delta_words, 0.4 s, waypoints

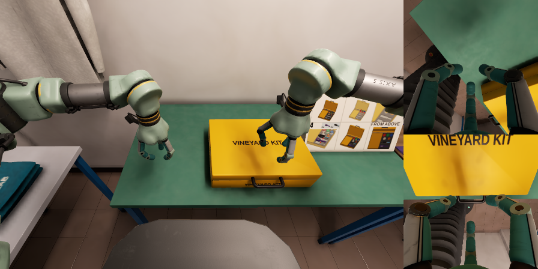R 229 398 324, 0 100 1, 86 0 -50, 61, tips 0 -38 147, 34 19 146, -33 19 146. L -142 449 344, 0 100 0, -1 0 100, 35, tips 0 26 146, 22 -13 147, -22 -13 147. Base. Head 0 46. Camera 619, 0 72 69, 100 0 0

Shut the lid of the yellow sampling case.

R up 21 tipaway 0 close 1t500500500i500500500m500500500 L right 0 close 1t500500500i501500500m499500500 B500500500 E500500
